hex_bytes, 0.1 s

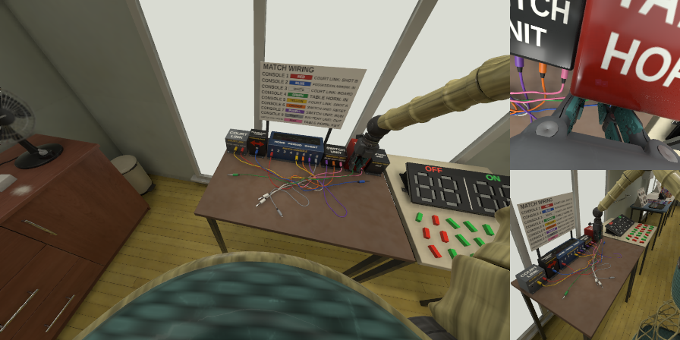R 510 627 601, 0 100 -1, 97 0 -24, 23. Base. Camera 698, 0 74 67, 100 0 0

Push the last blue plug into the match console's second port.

7AE8347E280480398BCAD800800800
